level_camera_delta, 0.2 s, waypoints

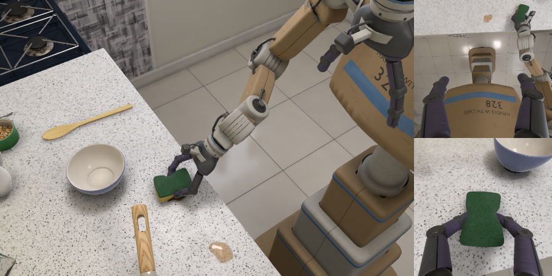R -78 876 536, -66 70 -25, -36 0 93, 42, tips 0 -31 145, 0 27 147. L 245 438 445, 0 100 0, -56 0 83, 126, tips 0 75 146, 0 -74 147. Camera 1805, 1 79 62, 100 -1 0

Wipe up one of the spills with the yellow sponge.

R519502475500483500485t500504499i500492498 L500500500500500500500
